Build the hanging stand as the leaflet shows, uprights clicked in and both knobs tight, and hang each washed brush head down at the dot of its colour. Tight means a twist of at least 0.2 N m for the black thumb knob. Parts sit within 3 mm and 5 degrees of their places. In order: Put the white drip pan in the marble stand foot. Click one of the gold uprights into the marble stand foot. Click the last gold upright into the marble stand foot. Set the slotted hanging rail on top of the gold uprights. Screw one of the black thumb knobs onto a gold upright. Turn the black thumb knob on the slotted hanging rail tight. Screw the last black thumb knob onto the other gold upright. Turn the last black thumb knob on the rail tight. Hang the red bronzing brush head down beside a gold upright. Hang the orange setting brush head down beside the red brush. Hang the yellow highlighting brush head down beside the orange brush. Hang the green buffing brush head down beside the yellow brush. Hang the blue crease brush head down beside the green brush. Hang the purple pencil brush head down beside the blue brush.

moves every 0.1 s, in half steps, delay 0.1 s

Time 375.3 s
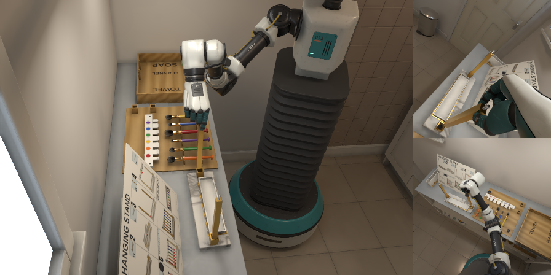C543 R509690465501600498516498401003t516536624i516562625m507545563r490543556l478542551e528697541

R510518512
R507514505
R504508502
hold
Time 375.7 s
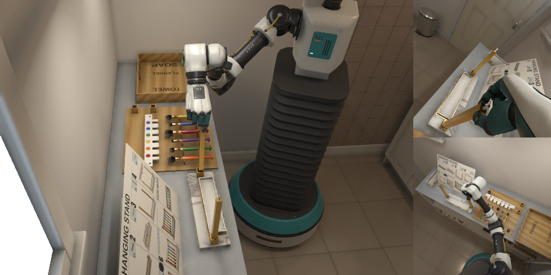C543 R510694466501600498516498401003t516536624i516562625m507545563r490543556l478542551e527700544

hold
R503496503
hold
hold
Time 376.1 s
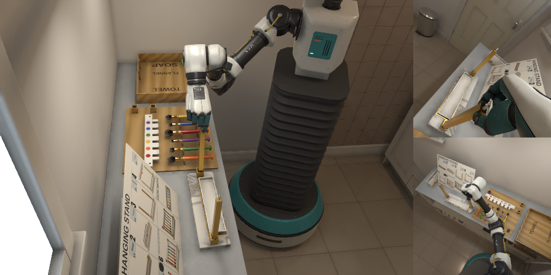C543 R510694467501600498516498401003t516536624i516562625m507545563r490543556l478542551e527700545

R501498502
hold
R502500499
R502502499
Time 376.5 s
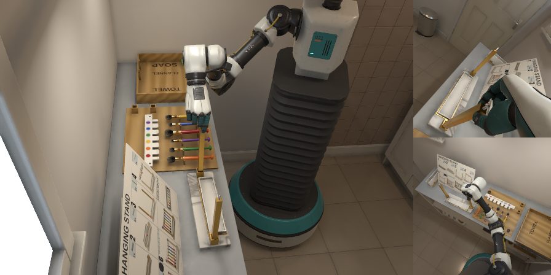C543 R510695466501600498516498401003t516536624i516562625m507545563r490543556l478542551e527700545

R503504500
R503506503
R503506503
R504506502
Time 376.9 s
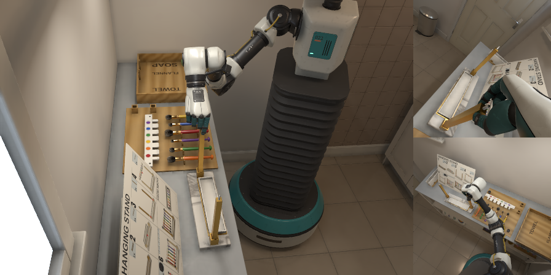C543 R509697466501600498516498401003t516536624i516562625m507545563r490543556l478542551e527701546

R504506502
R504506502
R503506503
R503506503498500501500
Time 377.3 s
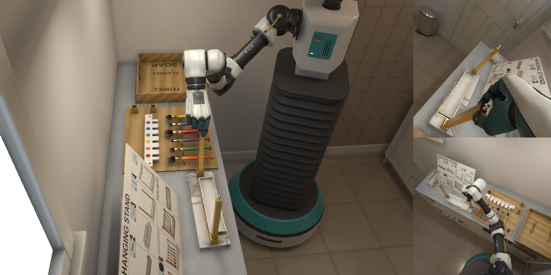C543 R510699467501600498516498401003t516536624i516562625m507545563r490543556l478542551e527702547

R504506502
R504504502
R504506502
R503506503
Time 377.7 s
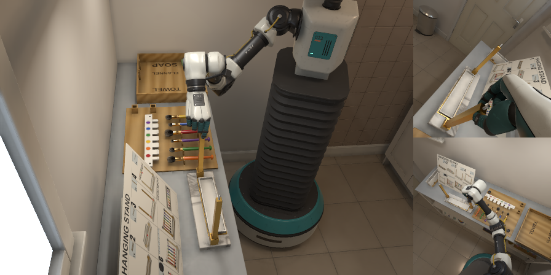C543 R510701467501600497516497401003t516536624i516562625m507545563r490543556l478542551e528704548

R503504503
R503500500
R503498500
hold
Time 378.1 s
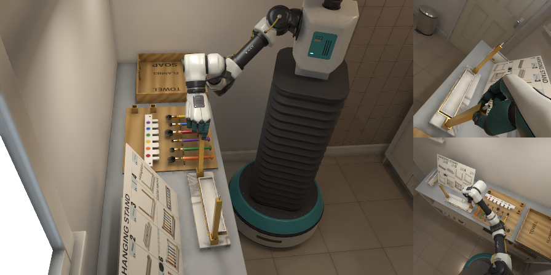C543 R510702467501600497516497401003t516536624i516562625m507545563r490543556l478542551e528704549

hold
Rt502518494i503481493m500499501l501499501
R503500500t503528487i505471486r500500501
R503502500t503531485i505469484m500500501
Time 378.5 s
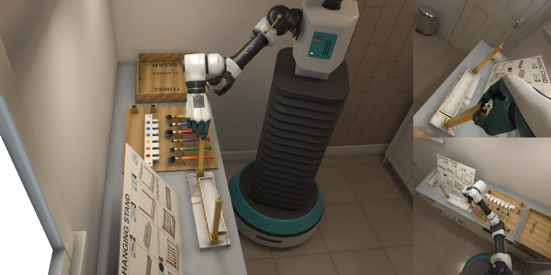C543 R510702467501600497516497401001t516537624i517561625m507544563r490543556l478541551e528704549

R504504502i505469484m500501500r500500499l500501500
R503506503t504530486
R501510502
R501512502
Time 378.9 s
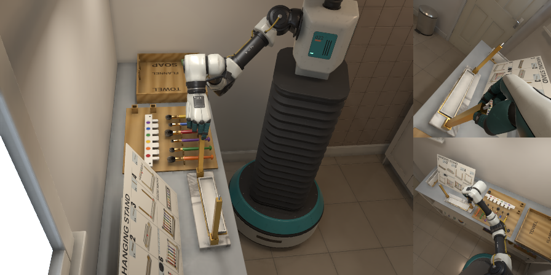C543 R510703467501600496516496401001t516537624i516561625m507545563r490543556l478542551e528704549

R501516502
R501518502
R501522502
Rt504531485i506470486m500500499
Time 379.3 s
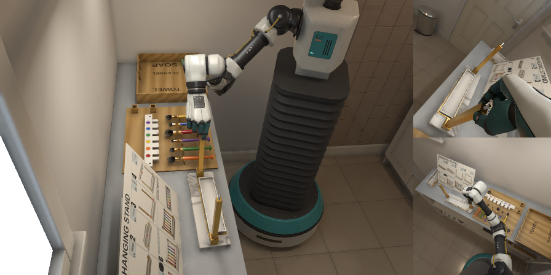C543 R510703467500600496516496401001t516537624i516561625m507545563r490543556l478542551e528705550

R501522502
hold
R500498497500500500500
R500498497502500499500
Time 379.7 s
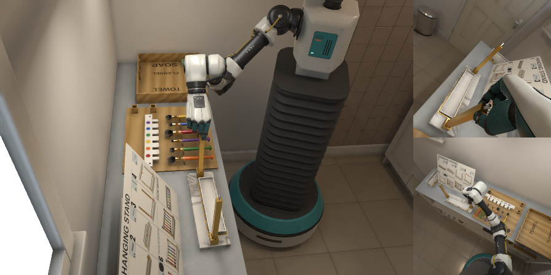C543 R510703467501600496516496401001t516537624i515562625m507545562r490543556l478542551e527705550

hold
hold
hold
hold
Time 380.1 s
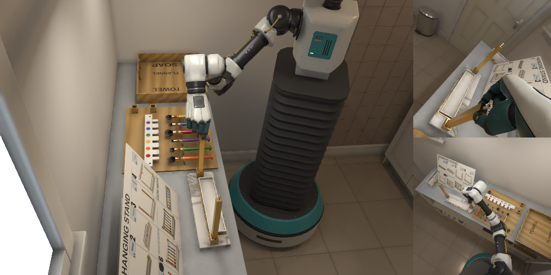C543 R510703467501600496516496401001t516537624i515561625m507545562r490543556l478542551e527704549

R502500499
R502498499503500500500
R502496499
R502492499
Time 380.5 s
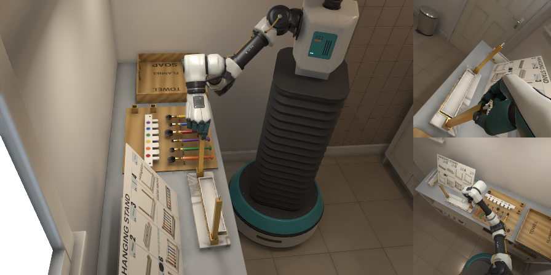C543 R510703467501600498516497401001t516537624i515561625m507545562r490543556l478542551e528704548

hold
R503490500t503532484
hold
hold
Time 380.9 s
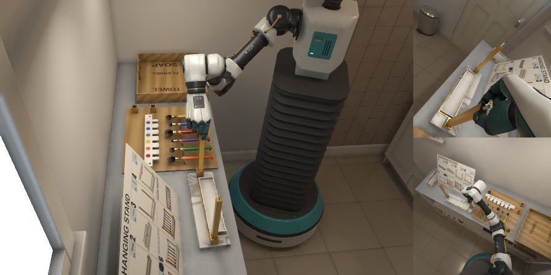C543 R510703467501600498516498401001t516537624i515561625m507545562r490543556l478542551e528704548

R504496502500500500500
hold
hold
hold
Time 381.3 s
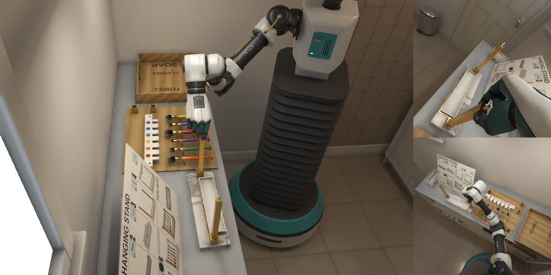C543 R510703467501600498516498401001t515537624i515561625m507545562r490543556l478542551e528704548

Rt502520492i503481493
R502494499498500501500t500504499i500497499
R502492499t500498500i500502500
Rt500497500i500504500
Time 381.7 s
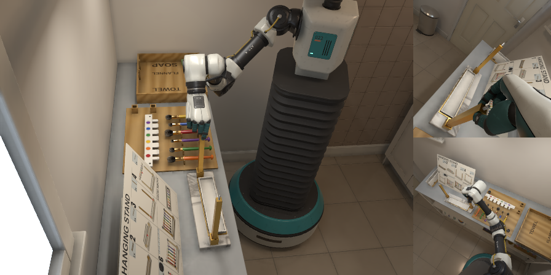C543 R510702467501600497516497401004t515535625i515562625m507545562r490543556l478542551e528704548

Rt500491499i500508500m500500502r500499501l500499501
Rt500489499i500508500m500497504r500497503l500500503
Rt500491500i500503500m500498507r500498506l500499504
Rt500496500m500498508r500499504l501498506
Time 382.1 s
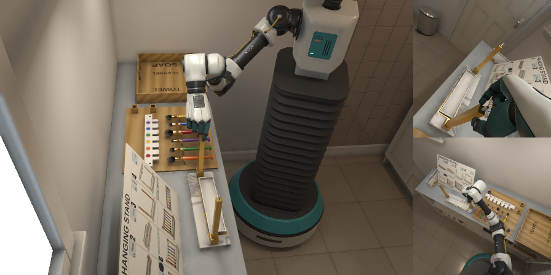C543 R510702466501600497516497401017t515524624i515570625m507543566r490540559l478542554e528704548

Rm500500506r500500503
R503498503t500501500m499501505r500500502l500500502
Rm500500502r500500502l500500502
R503498500m500501502r500500502
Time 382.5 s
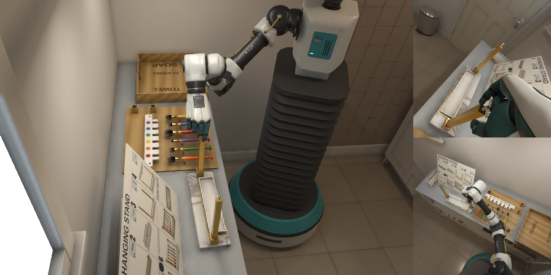C543 R510702467501600497516497401017t515524624i515569625m506543573r490540563l478540558e528704548

R503492500r500500502
R503482500r500500502l501499501
R503466503r500500502
R503450503
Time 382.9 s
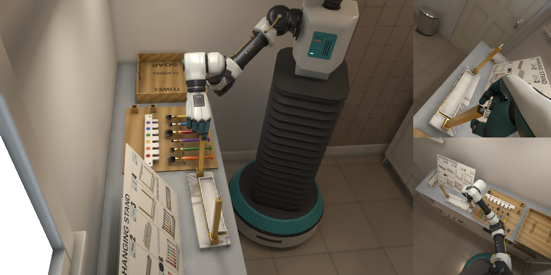C543 R510699466501600497516497401017t515524624i515569625m507544574r490540565l479539560e527703547

R501442502
R504452502
R504470502
R504484502
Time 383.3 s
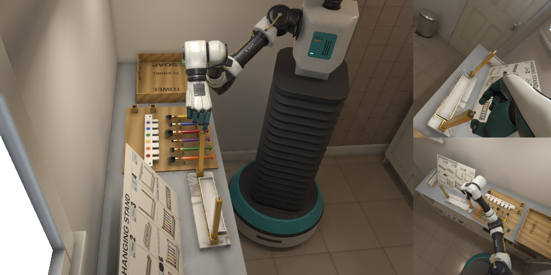C543 R510690467501600497516497401017t515524624i515569625m507544574r490540566l479539560e527698543

hold
R501496502
hold
Ri500501500
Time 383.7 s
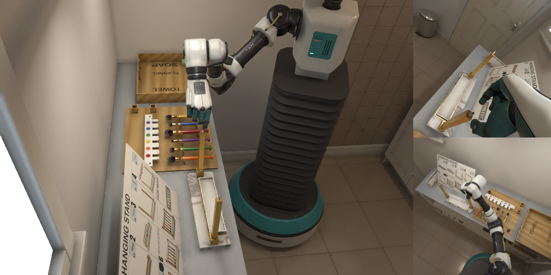C543 R510690467501600497516497401017t515524624i515569625m507544574r490540566l479539560e527698542

Rt500494502i500509502m499500507
Rt499481502i500520502m498510530
Rt500471500i504528500m498536546
Rt500471497i506523498m498559540
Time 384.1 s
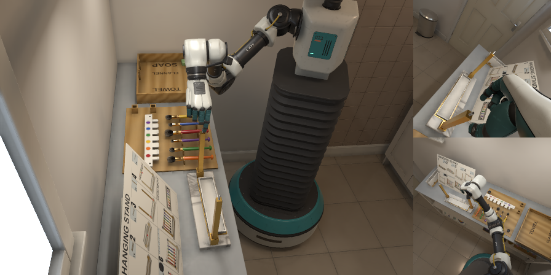C543 R510690467501600497516497401049t515507626i516589627m505553605r490540566l479539560e527698542

Ri506517497m501546520
Ri505508498m502527503
Ri503504499m502512500
Rm501507500
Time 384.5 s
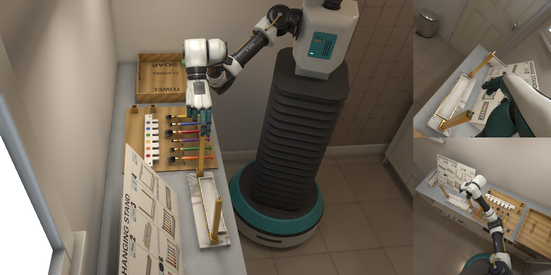C543 R510690467501600497516497401096t515489623i523605624m506603625r490540566l479539560e527698542

Rt500499500
hold
hold
R490498510501512502500t500515502i500491501m500491500
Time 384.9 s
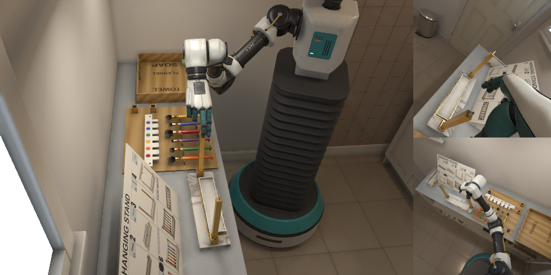C543 R510690467501600497516497401096t515488623i524606624m506606625r490540566l479539560e527698542

R473502520504526502500t500517502i500488501m500488500
R454514535508542504500t500514501i500487501m500488500
R441526551511554507500t500502500i500490500m500489500
R440542560509560508500t500503500i500495500m500495500
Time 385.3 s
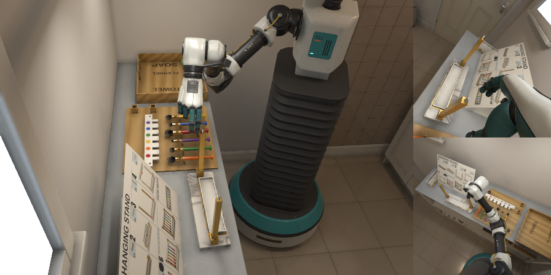C543 R500693474498600503487503401073t515504625i524591626m506592625r490540566l479539560e524700549

R444554562506562508500i500497500m500495500
R449562563504562507500t500508500r500500499l500500499
R454564564502560506500t500501500i500499500m500498500r499500500
R457566564498560504500t500509500i500494500m500494500r500500499
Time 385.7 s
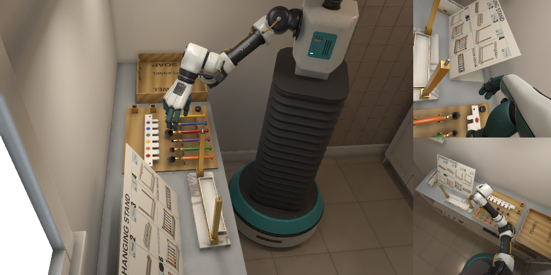C543 R488707488496600507443504418064t515508625i524588626m506587625r490540565l479539559e520705567

R457568564495560504500t500498500i500501500m500499500r500500501
R457570567494564502500i500501500m500501500
R457568564493564501500
R459564563492564499500
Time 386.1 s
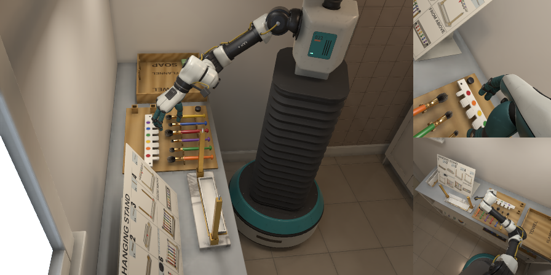C543 R478723502498600504412500452065t515507625i524587626m506587625r490540566l479539559e518706584

R459560560493560498500
R469544547493546498500
R480526529496530498500
R492510515499516498500
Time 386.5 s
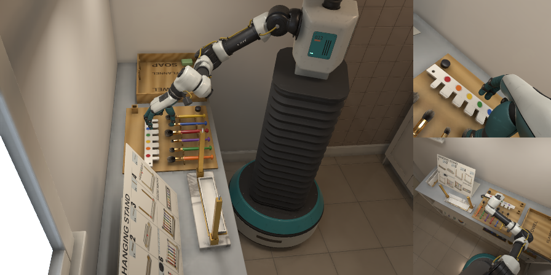C543 R471733511500600500401500484065t515507625i524587626m506587625r490540566l479539559e517704591

hold
hold
hold
hold
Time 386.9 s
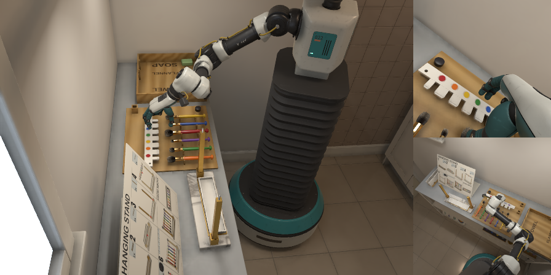C543 R470734512501600500401501488065t515507625i524587626m506587625r490540566l479539559e517704592

hold
R502496499
R502496496
hold
